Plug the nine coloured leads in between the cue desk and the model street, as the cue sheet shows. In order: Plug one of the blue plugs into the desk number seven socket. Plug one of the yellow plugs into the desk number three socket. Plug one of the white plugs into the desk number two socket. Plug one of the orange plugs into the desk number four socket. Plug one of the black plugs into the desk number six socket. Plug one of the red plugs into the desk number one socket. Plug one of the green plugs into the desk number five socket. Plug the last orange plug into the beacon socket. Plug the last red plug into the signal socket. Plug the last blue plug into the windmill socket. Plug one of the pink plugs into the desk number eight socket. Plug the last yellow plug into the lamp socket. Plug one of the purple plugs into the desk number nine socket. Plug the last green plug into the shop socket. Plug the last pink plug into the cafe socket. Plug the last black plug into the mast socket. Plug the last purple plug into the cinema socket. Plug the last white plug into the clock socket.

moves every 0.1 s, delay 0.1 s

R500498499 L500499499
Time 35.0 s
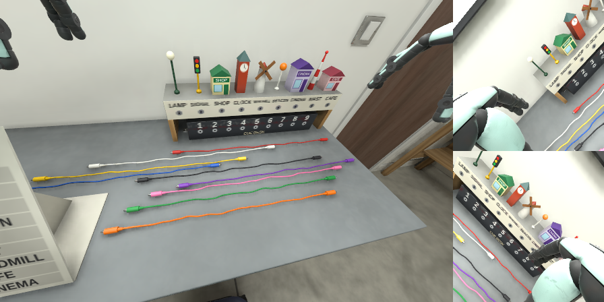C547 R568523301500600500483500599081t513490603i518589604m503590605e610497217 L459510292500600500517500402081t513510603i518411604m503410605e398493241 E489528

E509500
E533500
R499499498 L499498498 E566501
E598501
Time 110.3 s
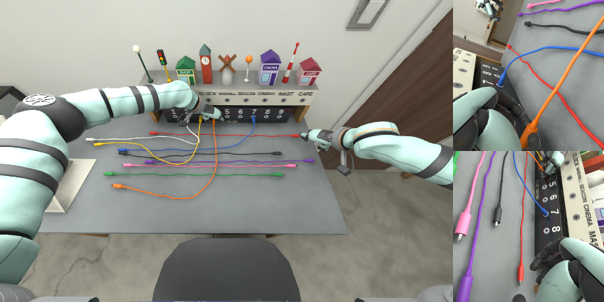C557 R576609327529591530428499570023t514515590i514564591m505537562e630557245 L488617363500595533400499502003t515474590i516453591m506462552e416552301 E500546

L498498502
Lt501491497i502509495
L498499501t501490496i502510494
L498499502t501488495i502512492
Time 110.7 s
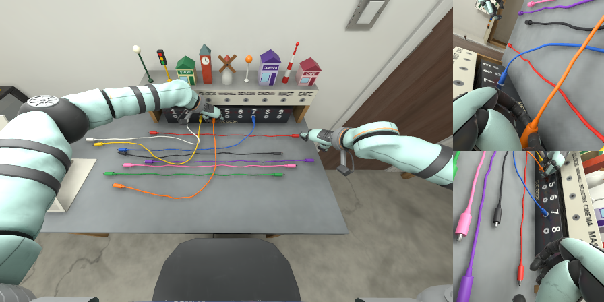C557 R576609327529591531428499570023t514515590i514564591m505537562e630557245 L488617364500594533400499502003t515473590i517453591m506462552e417553302 E500546

L498499502t501487494i502513491
L497499503t501485493i502514490
L497499505t501484492i502515489
L497499505
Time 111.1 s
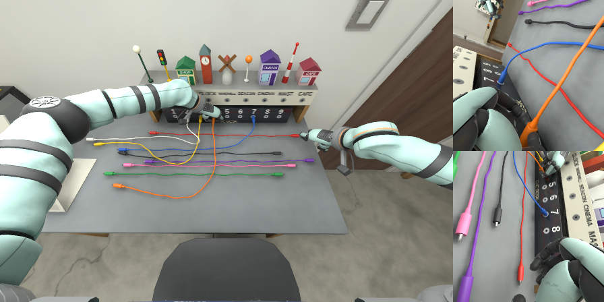C557 R576609327529591531428499570023t514515590i514564591m505537562e630557246 L487618365500595533400499503002t515473589i516453591m506462552e417553302 E500546

L497498506t501485493
L497498507
L498498507
L498499505
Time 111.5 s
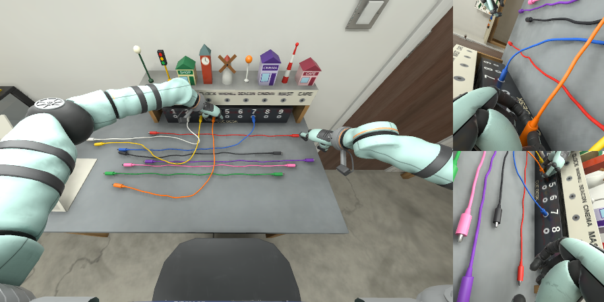C557 R576609327529591531428499570023t514515590i514564591m505537562e630557246 L487618367500595533400499503002t516472589i516453591m506462552e418554303 E500546

hold
hold
R494499500500502500500 L497498501t500493497i501509495
R488499500500505500500 L497498499t500501500i500501500
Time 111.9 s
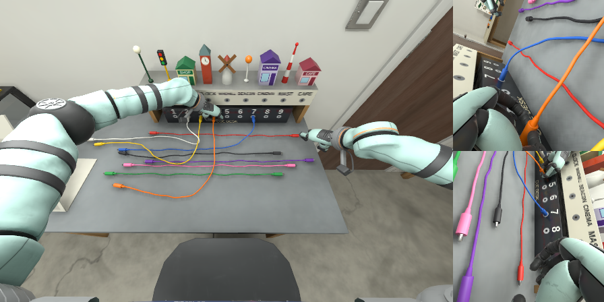C557 R576609327529591530429499570023t514515590i514564591m505537562e630557246 L487618367500594533400499503002t516472589i516453591m506462552e419555303 E500546

R481500500500513500500 L497498499i500499500
R475500500500522500500 L497498498t500502500i500499500
R471501500500525499500 L498496497t500502500i500499499
R470501500500525499500t499500500 L498492496t500503500i500499499
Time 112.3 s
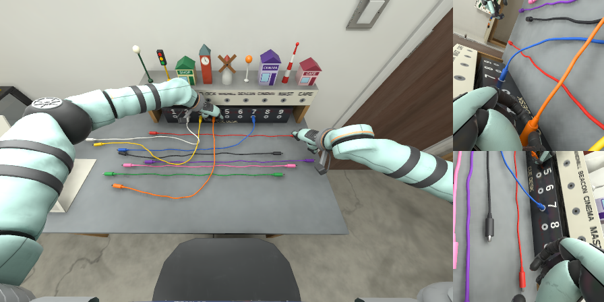C557 R568610327535591522448500585023t514515590i514564591m505537562e626566252 L487617366500594533400499502005t516474589i516450592m506462552e418554302 E500546

R470502500500526500500 L498484493t499508502i499490499m500501504e496488500
R471505500500526499500 L498478490t498511502i498484499m500501505e493482499
R473507499500525499500 L489479487500495500500t498508502i498487500m500500506
R475509499500522499500 L480484485500489500500t498504499i498494500m500500505
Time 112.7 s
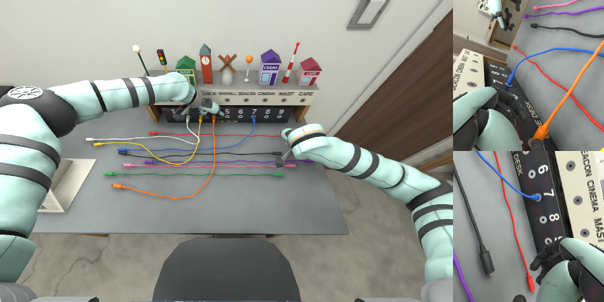C557 R556612327541591506484500599023t513515590i514564591m505537562e611581268 L486610363500594533400499501019t515483591i515438591m506463556e415548301 E500546

R481508499500514499500 L473487486501482500500t499501499i499500500m500500505
R489507499500506499500 L469491488502476501500
R496504498 L467493489501474501500
L466495489500473500500
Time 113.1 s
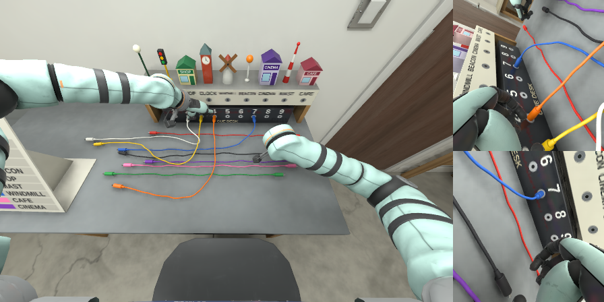C557 R550616327542591499502500600023t513515590i514564591m505537562e598590275 L475606359491593534403499476023t514485590i514436591m506463561e407532296 E500546

L464497491501472501500
L462499495501472501500
R499498500 L461500497502472501500
L462501497502472502500
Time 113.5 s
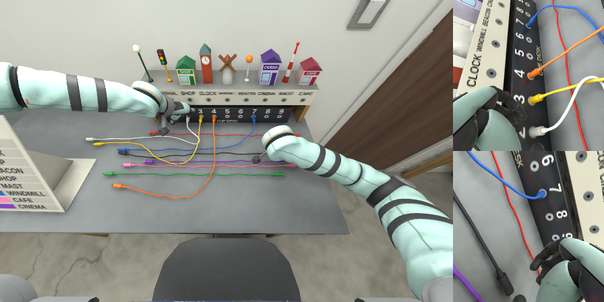C557 R549616327542591499502500600023t513515590i514564591m505537562e597590275 L458605356477593529421500439023t514485590i514436591m506463562e398528291 E500546

L463502497501472502500
L463504497500472502500
L464507498500472502500
L466510499501473503500
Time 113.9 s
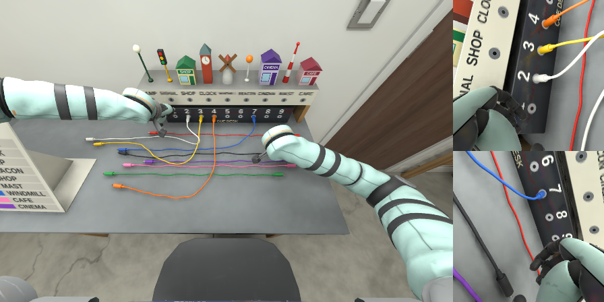C557 R549616327543591499502500600023t513515590i514564591m505537562e597590275 L439607355464592516458500409023t514485590i514436591m506463562e393530287 E500546

L468513500501474503500e507506507
L472514501500476502500
L480514501500485502500
L487513500
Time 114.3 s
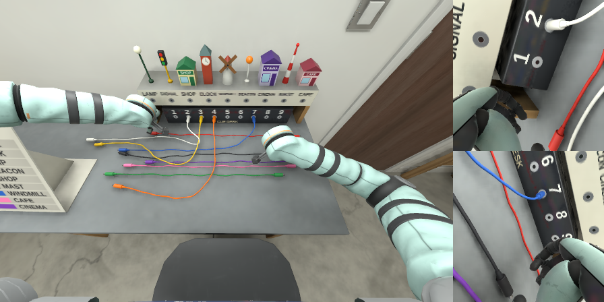C557 R549617327543590499502500600023t513515590i514564591m505537562e597590275 L425614355458591503494500400023t514485590i514436591m506463562e394533288 E500546

L494506500500499500500
L498501499
hold
hold
hold
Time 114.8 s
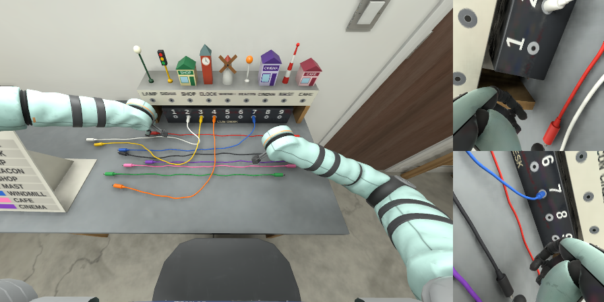C557 R549617327543590499502500600023t513515590i514564591m505537562e597590275 L423617355458591502496500400023t514485590i514436591m506463562e394535289 E500546

hold
R501498499 L501498499
R502499499
L501498499
hold
R500498499
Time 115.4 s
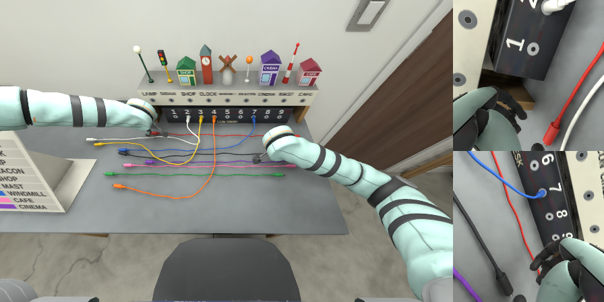C557 R550617327543590499502500600023t513515590i514564591m505537562e598590275 L423617355458591502496500400023t514485590i514436591m506463562e394535289 E500546

hold
R499500499t501504500i500495500
R499505498501500501500
R499508498
R499509498t500502500i500496500
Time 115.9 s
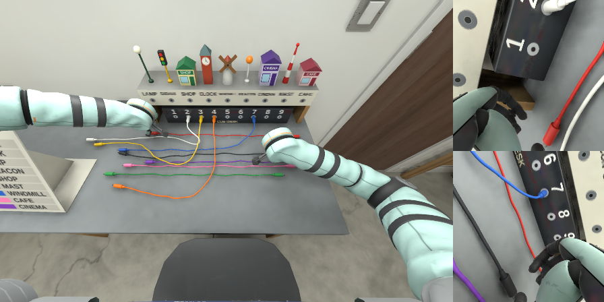C557 R549619327542591499502500600018t514518590i514560591m505537562e598590274 L423617355458591502496500400023t514485590i514436591m506463562e394535289 E500546

R499510498i500496500
R500511499t500502500i500496500
R500510499t500503500i500496500
R500507499t501504500i501496500
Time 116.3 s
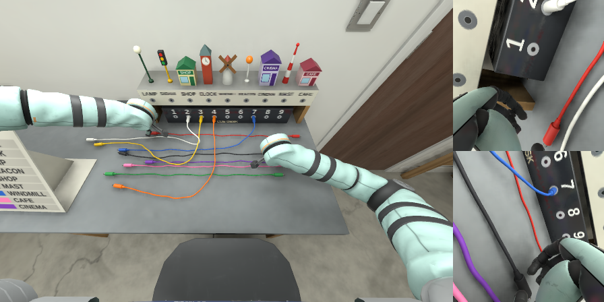C557 R549624327542591499502500600014t514520590i514556591m505537562e598592273 L423617355458591502496500400023t514485590i514436591m506463562e394535289 E500546

R500504499t501504500i501496500
Rt501504500i501496500
Ri500496501
R501501499t500503500i500496501 L501499500
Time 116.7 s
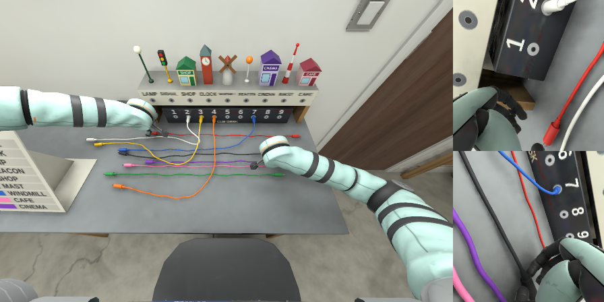C557 R549626327542591500502499600007t514524590i515551591m505537562e598592273 L423617355458591502496500400023t514485590i514436591m506463562e394535289 E500546

Rt500503501i500496501
Rt500503501i500496501
R501501498t500501499i500498499
Rt501507496i501493496m500500498
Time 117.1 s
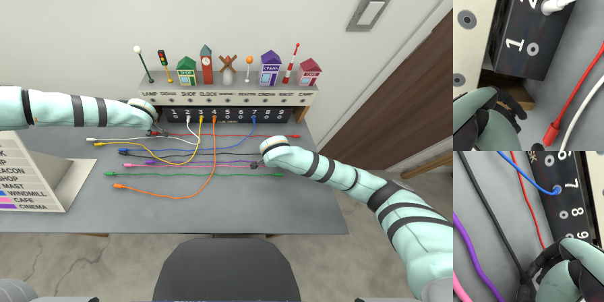C557 R549625328542591500502499600004t514526591i515549592m506537562e598592273 L423617356458591502496500400023t514485590i514436591m506463562e394536289 E500546

Rt502513493i503488492m500500497
Rt502514493i502487493
Rt502514494i503486493m500500497
Rm500500497
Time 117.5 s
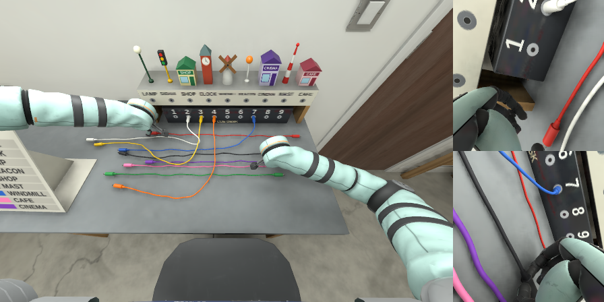C557 R549626327542591500502499600002t515528589i516548590m506537560e598592273 L423617356458591502496500400023t514485590i514436591m506463562e394536289 E500546

hold
R501497499t502514493i503486492m500500497 L500498498
R501488498 L500498497
R503477499500497500500t502513493i503487492m500500497 L501498496
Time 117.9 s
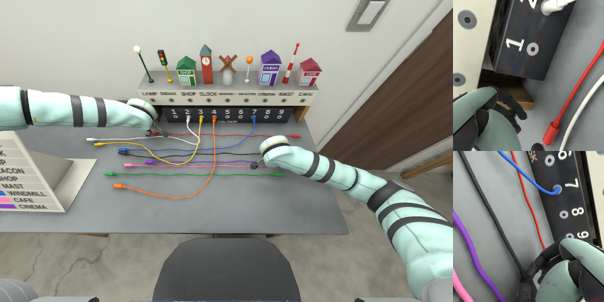C557 R549625327542591500502500600001t515528590i515548591m506537557e598592273 L423617355458591502496500400023t514485590i514436591m506463562e394535289 E500546

R505470499500488500500t501509496i502491495 L500498495
R509470499500479500500t501505498i501494497m500500498 L500498494
R516475498500476501500t501507497i501493496m500501499 L501498494
R520482499500477501500t501509496i501491494m500501499 L501498495
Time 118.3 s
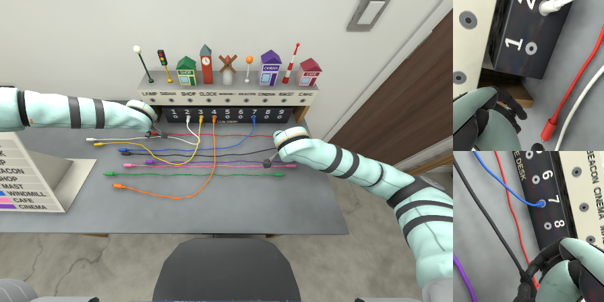C557 R552613327541591509480500598002t515528590i516548591m506537553e605585272 L423617353458591502496500400023t514485590i514436591m506463562e393535288 E500546

R519490500500481501500t501511495i502489494 L500499496
R512491501500488501500t502512494i503488492 L500499496
R501484502t502514493i503487491 L500499496
R488477507499494501500t502510495i501490493 L499499497
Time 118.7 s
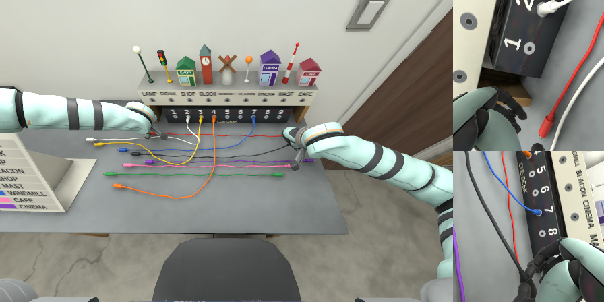C557 R558608328536591518457499591002t515528590i516547591m506538553e617575264 L423617352458591502496500400023t514485590i514436591m506463562e392535288 E500546

R473473513499485501500t501506498i501494497 L499499498
R463475518500477501500 L500498498
R458484521500473501500 L500498498
R455494522499472501500t501508496i502492495
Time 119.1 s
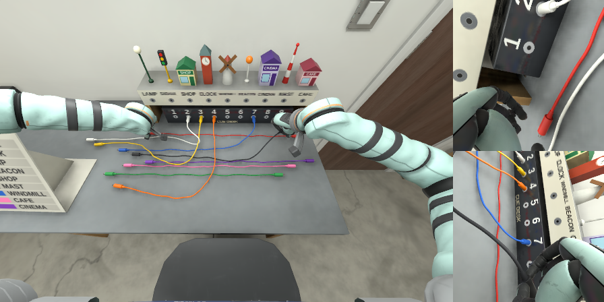C557 R545598335530592526436500577003t515527590i515548591m506538553e613571272 L423617351458591502496500400023t514485590i514436591m506463562e392535287 E500546

R454503523499471501500t501510495i502490494
R457511523500471501500t501512494i502489493 L500499500
R462517522500471501500t502513494i502488492 L500499501
R469523520499471501500t502514493i502486491 L500498502
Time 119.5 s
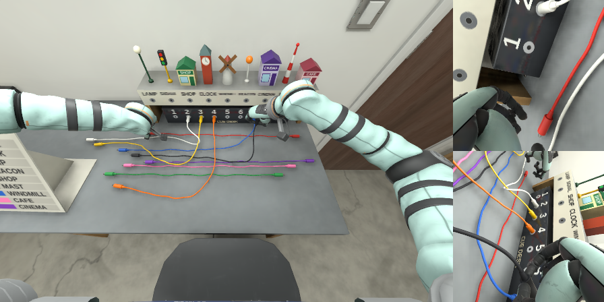C557 R526601346516593534409501542002t515528590i517547591m506538553e602573282 L423617351458591502496500400023t514485590i514436591m506463562e392535287 E500546

R476527520499471501500 L501498503
R483528519500476501500 L501498503
R491525517501486501500 L501498505
R497519513 L500498506
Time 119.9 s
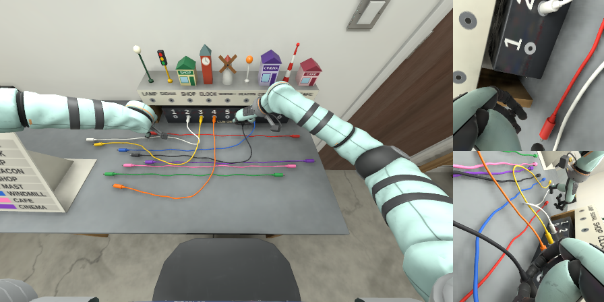C557 R516613356502593536400500505002t515528590i515547591m506538553e589577288 L423617353458591502496500400023t514485590i514436591m506463562e393535288 E500546

R500510507500499500500 L500498504
R500502504 L501498502
R500499503t501511495i502489493
Rt501506498i502493496 L500499500
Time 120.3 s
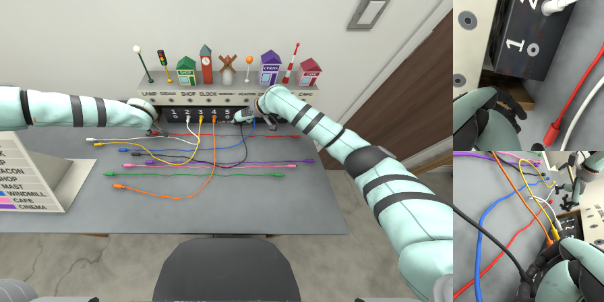C557 R515617360501593536400500502002t515528590i515547591m506538553e585579289 L423617355458591502496500400023t514485590i514436591m506463562e394536289 E500546

R501499500t501505498i501494496
hold
hold
hold
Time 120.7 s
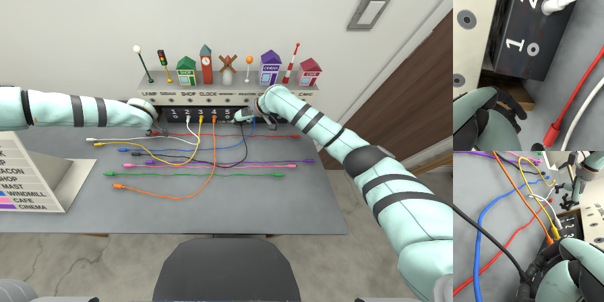C557 R516617360501593536400500503003t515527590i516547591m506538553e584579290 L423617356458591502496500400023t514485590i514436591m506463562e394536289 E500546

R499498500 L500507498500501500500t500499500i500501500
R498498502 L500515498t500496500i500504500
R499498504t501507497 L500511498
R500498505 L500503499t500496500i500504500
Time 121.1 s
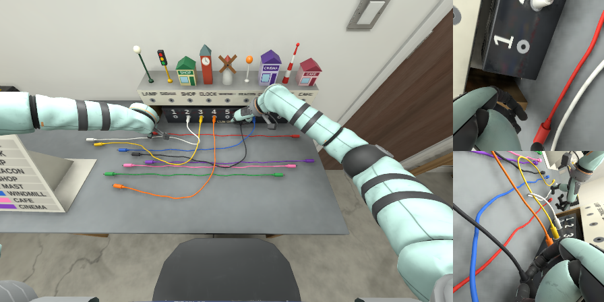C557 R515617361501593536400500503003t515527590i516547591m506538553e583579290 L423621355458591502495500400021t514484590i514437591m506463562e394538289 E500546

R500498503 Lt500497500i500504500
R501498501500500500500i501493496 Li500504500
R502498501 Lt500498500i500504500
Rt501509496i502492495 L500500499t500498500
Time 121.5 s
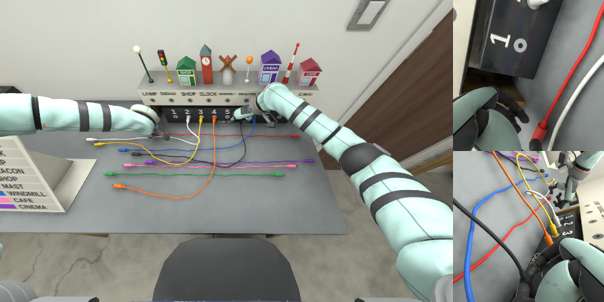C557 R515617363501593536400500503003t515527590i515547591m506538553e582579291 L423622355458591502495500400014t514479590i514443591m506463562e394539290 E500546

R502499502t501511495i502490494 L500505499t501497500
R502499503t501513495i503489493 L501509499t501500500i500501500
R503499503t501514494i502487492 L501508499t501495498i501506498m500500499
R503499504t501515493i502486491 L500504500t500499500i500501500m500500501
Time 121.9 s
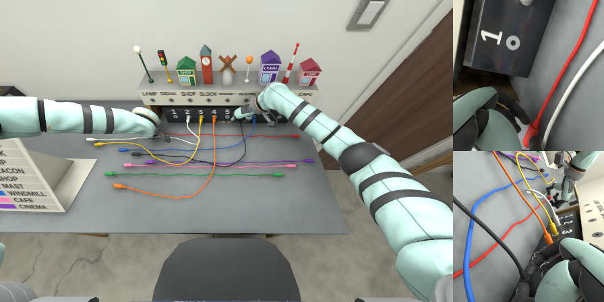C557 R515617364501593536400500502002t516528589i515548591m506538553e582578292 L423625355458591502495500400011t514477590i515445591m506463562e395541290 E500546

R503499504t501515492i504484489 L500502500t501495499i501504499m500500499
R503499505 Lt500500501i499497501m500500501
R503499507
R503499507 Lt500501501i499497501
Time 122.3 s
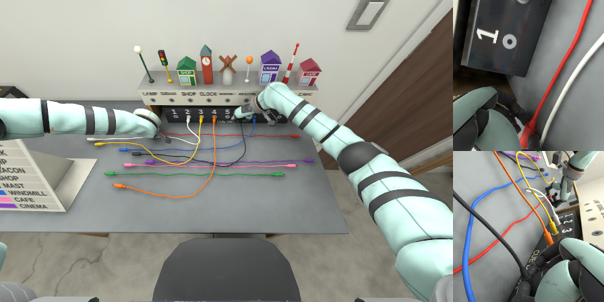C557 R516617365501593536400500502001t516529589i515548591m506538553e581578292 L423626356458591502495500400007t514475590i515447591m506463562e395542291 E500546

hold
R502498503 Lt501501501i500499501
Rt500514494
Lt501501501
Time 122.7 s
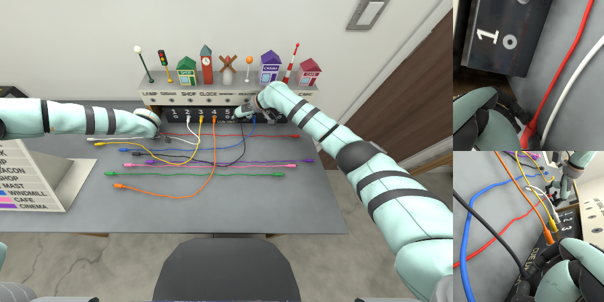C557 R516617366501593536400500502001t516529589i515548591m506538553e580578293 L423626356458591502495500400008t514476590i515446591m506463562e395542291 E500546

Lt501498501i500501501
Lt500495501i500504501
L500501499t500495500
Li501505500e503498502
Li501505500
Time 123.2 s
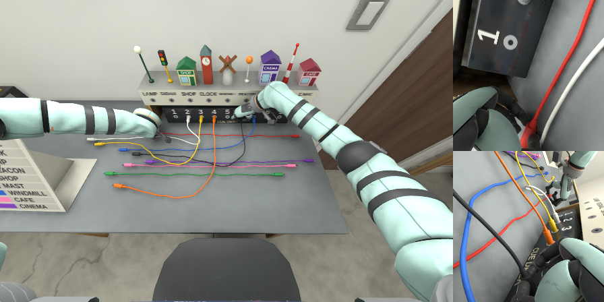C557 R516617366501593536400500502001t516529589i515548591m506538553e580578293 L423626356458591502495500400004t514473591i515449592m506463562e395542291 E500546

Lt501500499i500503499
Lt502492496i502509496m500500498
Lt503486492i503514492m500500497
Lt503485492i503514492
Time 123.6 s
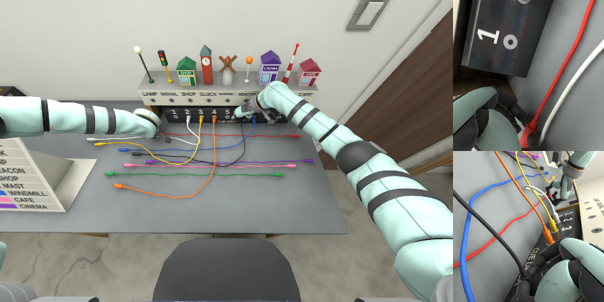C557 R516618366501593536400500502001t516529589i515548591m506538553e580578293 L423626356458591502495500400003t514472590i515451591m506463562e396541291 E500546

Rt499513494i504483487 Lm500500497
Lt502485492i503514492m500500497
hold
L501500499m500500497
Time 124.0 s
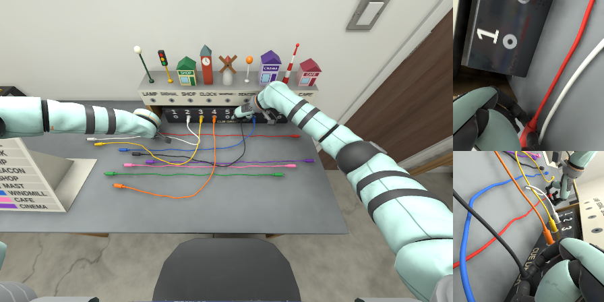C557 R516618366501593536400500502001t516529589i516548591m506538553e580578293 L423626356458591502495500400002t514472590i515452591m506463558e396541291 E500546

hold
hold
Lm500500498
R502498501t499507497i502491494 L501495499
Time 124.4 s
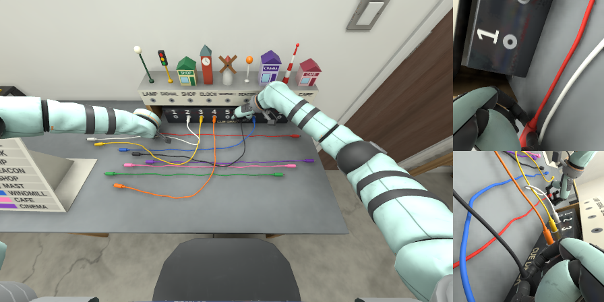C557 R516618366501593536400500502001t516529589i516548591m506538553e580578293 L423626356458591502495500400001t514471590i515451591m506463555e396541291 E500546

R502498500t501500500i500499500 L501485499
R502498498t500499500i499501500 L501471498500504500500t503487493i503513492m500499498
Rt500498500i499501500 L503458496500511500500t502491496i502509495
R501497497t499498500i499501500 L505453494500518499500t502493497i502508496
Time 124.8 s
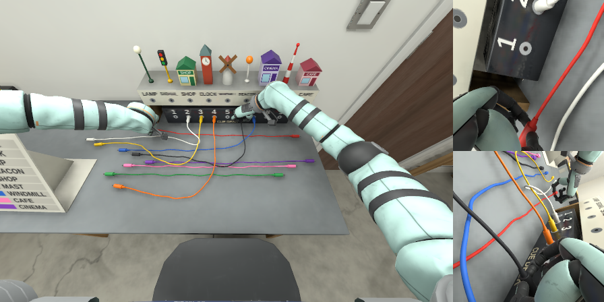C557 R516617365501593536400500503004t517528589i515550592m506538553e581578292 L423617355458591504490500401001t514471589i515452591m506463553e393537289 E500546

R501494496t500497500i500502500 L507454493500524499500t502491496i502509495
R501488494t499492502i499510499m500499503 L510457493500526499500t501489495i501511494
R501481493t498489502i498515499m500499506 L515461494499527499500t501488494i501512493e491481482
R502480490500505500500i498511499m500498506 L520470495499527499500t502486493i501514492e497484489
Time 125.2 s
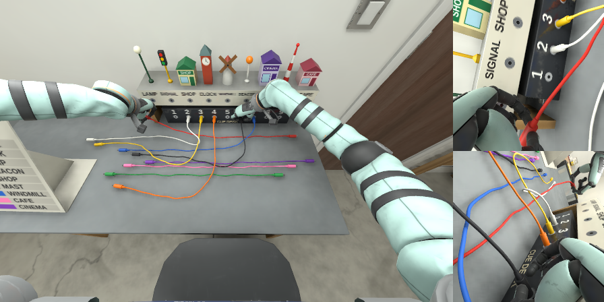C557 R516614364501593536400500503012t516522590i515556592m506537554e582577292 L427598353463591518456500410001t514471590i519452591m506462552e385527278 E500546

R504485485500515500500t498495500i499505500m500500505 L525479497499527498500t503485492i499514491
R506491482501523500500m500500504 L527489498499527498500t504485492
R507491480501526500500 L526495500499527499500i503515490
R509493477501528500500e512504491 L522502501499527499500
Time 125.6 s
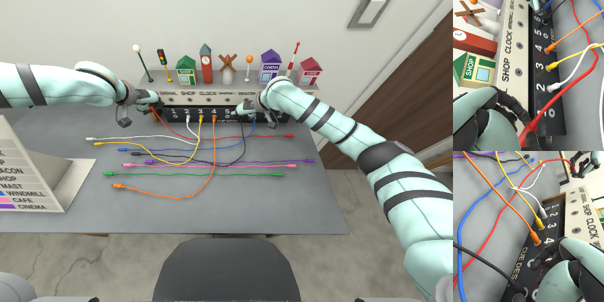C557 R518608357511593536404500528022t514515591i513564591m506536561e589575289 L438591352475592530423499436001t514471589i516452592m506462552e384521275 E500546

R510493476501528500500 L516510502499527499500
R510494476501528500500m500500501 L509519503499527499500
R511496476500528500500 L505527505500527499500
R512497476500528499500 L503534506500526499500
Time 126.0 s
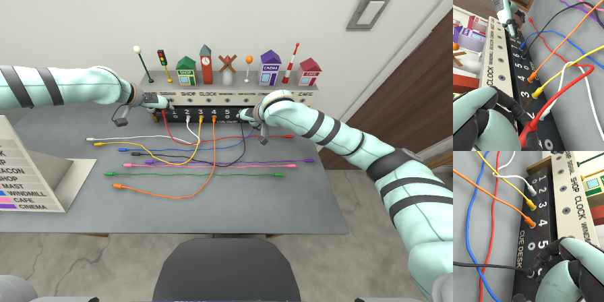C557 R523606347525592530424499565022t514515591i513564591m506536562e594577286 L444598354489593535404499472001t514471590i516452592m506462552e386526279 E500546

R512498476500528498500 L502538508499524499500
R513498476500528498500 L502535510500518500500
R514499475500529498500 L502527511501508500500
R514500474499529498500 L501516509
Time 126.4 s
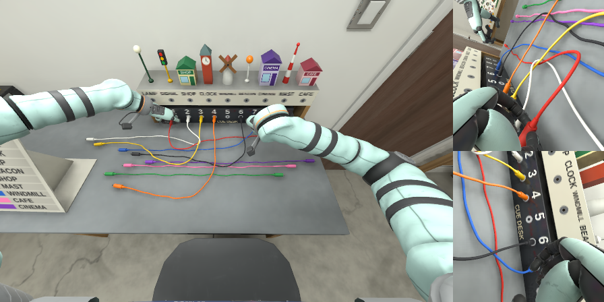C557 R529605336536592518459499591022t514515591i513564591m506536562e593579285 L446614358501593536400500503001t514471590i516452592m506462552e388546285 E500546

R513501474499529498500e487503505 L500506506e509506507
R515502471500524498500e500481510 L501500504t503487494i503513492
R520505465500517498500e515459512 L501499503t503491496i502509495
R525512459499510498500e521453508 L501499501t502494497i501507496
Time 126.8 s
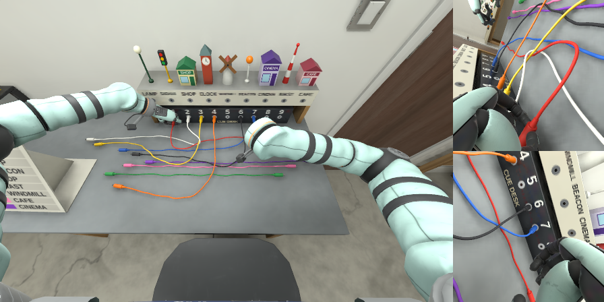C557 R535606323541591504495498600022t514515591i513564591m506536562e591578287 L446618361501593536400500503001t514471590i515452592m506462552e392550288 E500546

R528519455498505499500e522461501
R524521461e516476497 Lt501493497
R515517475e508492497
R507511488e503501498
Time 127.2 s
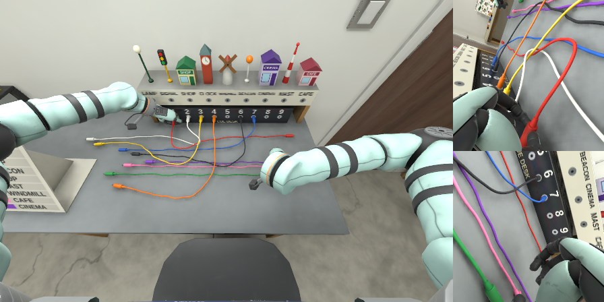C557 R545615307541591501502498600022t514515591i513564591m506536562e600562288 L446617362501593536400500503002t515472590i515452592m506462552e392550288 E500546

R503505496
hold
R500499498
hold
